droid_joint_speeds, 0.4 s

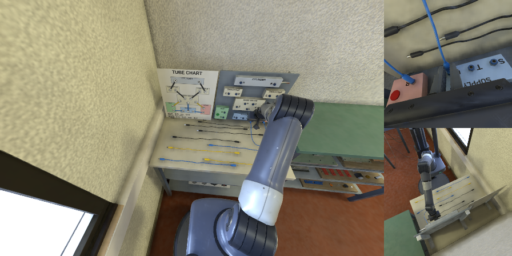R joints 20 60 61 19 32 -34, 711 -190 830, 50 1 -87, -1 100 0, 11. Torso joints 463. Camera 18 161 1486, 66 7 -75, 11 -99 0

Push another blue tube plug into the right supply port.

[-0.03, 0.07, -0.17, -0.14, 0.13, 0.15, 1.00, 0.000]
